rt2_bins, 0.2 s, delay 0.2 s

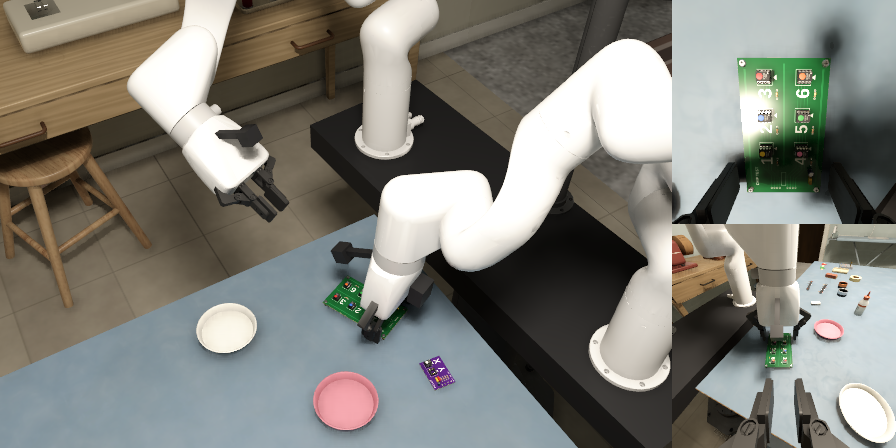R 454 -121 151, -29 81 -50, 94 33 0, 21. L 367 82 21, 2 -7 -100, -94 -34 0, 84. Camera 809 591 941, -38 -57 -73, -83 56 0

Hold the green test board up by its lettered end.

0 128 128 128 128 128 128 195 128 128 129 128 128 126 129
